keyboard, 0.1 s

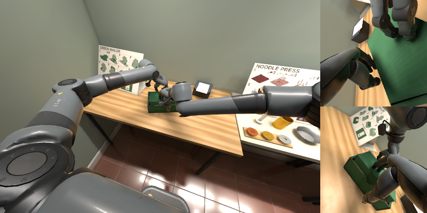R 29 447 447, -1 99 14, -38 -13 92, 82, tips 17 -3 123, 28 96 125, 6 96 125, -13 40 67. L -1 481 613, -15 95 28, -98 -11 -17, 24, tips 16 -26 124, 25 -67 124, 6 -67 124, -13 -40 67. Head 18 47. Camera 1353, 0 73 68, 100 0 0

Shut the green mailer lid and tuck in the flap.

R> f8 s1
